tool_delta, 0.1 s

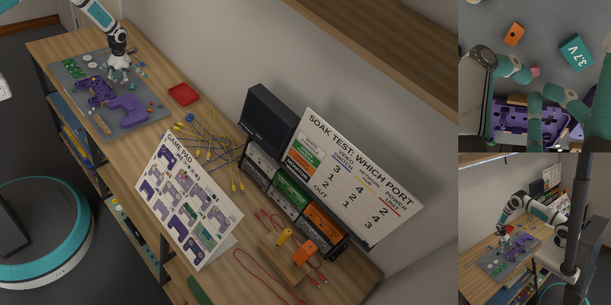R -339 1130 1283, 0 100 -1, -3 -1 -100, 19, tips 0 -18 133, 111 -36 131, 10 14 133, -10 14 133, -111 -36 131. Base. Camera 1983, 13 78 62, 99 -17 0

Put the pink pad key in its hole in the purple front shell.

R500500518500500500499t500500500i502499498m500500500r500500500l498499498 B500500500
